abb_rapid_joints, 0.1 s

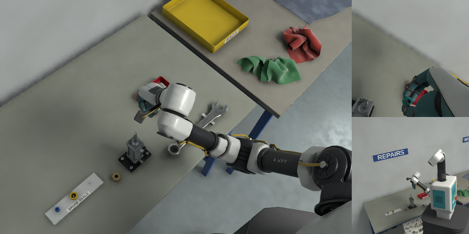R joints 23 24 112 -3 -108 42, 465 -405 240, 0 0 -100, 67 -75 0, 9, tips 15 34 124, 24 58 125, 6 59 125, -10 42 56, -22 42 51. Torso joints 423. Base. Camera 408 134 1157, -3 -50 -86, -99 -13 11
MoveAbsJ [22.7,23.5,112.0,-3.4,-108.1,42.4], vmax, fine, tool0;
g_MoveTo 9.3;
Set_thumb [14.9,34.4,123.9];
Set_index [23.9,58.3,125.0];
Set_middle [5.6,59.1,124.7];
Set_ring [-10.4,42.3,56.1];
Set_little [-21.9,41.5,51.1];
Set_torso [423.5];
Set_base [0.0,0.0,0.0];

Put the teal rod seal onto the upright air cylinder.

MoveAbsJ [26.6,12.2,108.6,-14.5,-107.1,35.9], vmax, fine, tool0;
g_MoveTo 0.0;
Set_thumb [15.4,44.5,120.9];
Set_index [22.8,52.8,123.2];
Set_middle [5.5,54.2,122.6];
Set_ring [-10.5,42.2,56.6];
Set_little [-21.5,41.5,51.0];
